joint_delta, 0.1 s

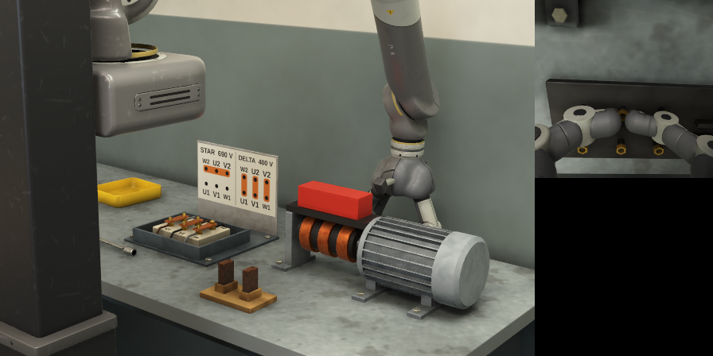R joints 25 73 21 80 -44 40 -89, 660 -96 27, 0 4 -100, -1 100 4, 3, tips 0 -15 158, 30 121 160, 0 11 161, -30 125 157. Torso joints 942. Base. Camera -714 -910 573, 74 62 -26, 64 -77 1

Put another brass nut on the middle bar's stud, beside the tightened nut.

R500500500500500500500498t500502498i500498502m500495496r500493506 B500500500
